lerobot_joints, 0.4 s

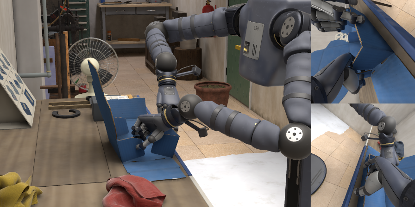R joints 77 38 -101 120 68 -43 6, 380 -6 886, 0 0 -100, 15 99 0, 51, tips 15 2 125, 15 92 125, 6 44 74, -10 40 66, -22 39 60. L joints 19 37 -42 115 28 -46 -42, 528 101 860, 70 10 -70, -16 99 -3, 0, tips 11 -36 107, 20 -49 107, 7 -46 61, -10 -43 56, -22 -42 51. Torso joints 708. Base. Camera 817 1547 1372, -23 -94 -24, -97 24 0
{"right_j1.pos": 77.3, "right_j2.pos": 37.8, "right_j3.pos": -100.8, "right_j4.pos": 120.2, "right_j5.pos": 68.1, "right_j6.pos": -42.6, "right_j7.pos": 5.5, "right_grip.pos": 53, "right_thumb_x.pos": 14.5, "right_thumb_y.pos": 1.9, "right_thumb_z.pos": 124.8, "right_index_x.pos": 14.9, "right_index_y.pos": 92.2, "right_index_z.pos": 125.2, "right_middle_x.pos": 6.0, "right_middle_y.pos": 43.6, "right_middle_z.pos": 74.3, "right_ring_x.pos": -9.6, "right_ring_y.pos": 39.9, "right_ring_z.pos": 66.4, "right_little_x.pos": -21.6, "right_little_y.pos": 38.6, "right_little_z.pos": 60.1, "left_j1.pos": 19.4, "left_j2.pos": 36.6, "left_j3.pos": -42.0, "left_j4.pos": 115.2, "left_j5.pos": 27.8, "left_j6.pos": -46.0, "left_j7.pos": -42.5, "left_grip.pos": 0, "left_thumb_x.pos": 10.9, "left_thumb_y.pos": -35.9, "left_thumb_z.pos": 107.4, "left_index_x.pos": 19.8, "left_index_y.pos": -48.5, "left_index_z.pos": 106.8, "left_middle_x.pos": 7.0, "left_middle_y.pos": -46.4, "left_middle_z.pos": 60.8, "left_ring_x.pos": -10.0, "left_ring_y.pos": -42.9, "left_ring_z.pos": 55.5, "left_little_x.pos": -22.0, "left_little_y.pos": -42.2, "left_little_z.pos": 50.9, "t1.pos": 707.7, "forward.pos": 0.0, "left.pos": 0.0, "turn_left.pos": 0.0}

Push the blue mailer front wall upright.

{"right_j1.pos": 77.7, "right_j2.pos": 36.7, "right_j3.pos": -100.6, "right_j4.pos": 115.5, "right_j5.pos": 72.8, "right_j6.pos": -41.5, "right_j7.pos": 0.3, "right_grip.pos": 53, "right_thumb_x.pos": 14.6, "right_thumb_y.pos": 1.6, "right_thumb_z.pos": 124.8, "right_index_x.pos": 14.9, "right_index_y.pos": 91.9, "right_index_z.pos": 124.9, "right_middle_x.pos": 6.0, "right_middle_y.pos": 43.6, "right_middle_z.pos": 74.4, "right_ring_x.pos": -9.6, "right_ring_y.pos": 39.9, "right_ring_z.pos": 66.4, "right_little_x.pos": -21.5, "right_little_y.pos": 38.6, "right_little_z.pos": 60.1, "left_j1.pos": 18.0, "left_j2.pos": 37.0, "left_j3.pos": -42.6, "left_j4.pos": 114.3, "left_j5.pos": 26.6, "left_j6.pos": -43.0, "left_j7.pos": -43.6, "left_grip.pos": 0, "left_thumb_x.pos": 22.9, "left_thumb_y.pos": -65.8, "left_thumb_z.pos": 80.4, "left_index_x.pos": 24.7, "left_index_y.pos": -28.5, "left_index_z.pos": 88.3, "left_middle_x.pos": 6.6, "left_middle_y.pos": -45.4, "left_middle_z.pos": 62.5, "left_ring_x.pos": -10.2, "left_ring_y.pos": -42.5, "left_ring_z.pos": 56.0, "left_little_x.pos": -21.6, "left_little_y.pos": -42.1, "left_little_z.pos": 50.9, "t1.pos": 707.2, "forward.pos": 0.0, "left.pos": 0.0, "turn_left.pos": 0.0}
